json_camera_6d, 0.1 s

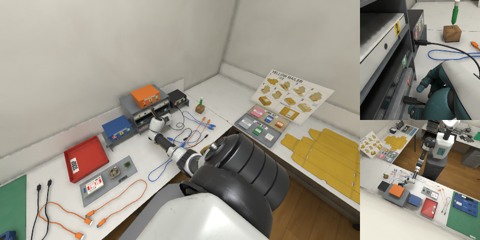R -124 -9 921, -35 12 93, 83 -42 37, 14, tips 16 26 124, 15 67 125, 6 43 70, -10 41 61, -22 40 56. Base. Head -50 48. Camera 748, 0 -67 -75
{"arm": {"position": [-0.124, -0.009, 0.921], "rotation": [-0.438, -0.898, -0.047, 0.827, -0.423, 0.370], "gripper": 0.014, "thumb": [0.016, 0.026, 0.124], "index": [0.015, 0.067, 0.125], "middle": [0.006, 0.043, 0.070], "ring": [-0.010, 0.041, 0.061], "little": [-0.022, 0.040, 0.056]}, "base": [0.000, 0.000, 0.000], "head": [-0.871, 0.838]}

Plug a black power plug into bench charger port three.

{"arm": {"position": [-0.116, -0.011, 0.897], "rotation": [-0.471, -0.880, -0.060, 0.791, -0.451, 0.413], "gripper": 0.014, "thumb": [0.016, 0.027, 0.124], "index": [0.015, 0.067, 0.125], "middle": [0.006, 0.044, 0.071], "ring": [-0.010, 0.041, 0.063], "little": [-0.022, 0.040, 0.058]}, "base": [0.000, 0.000, 0.000], "head": [-0.868, 0.839]}
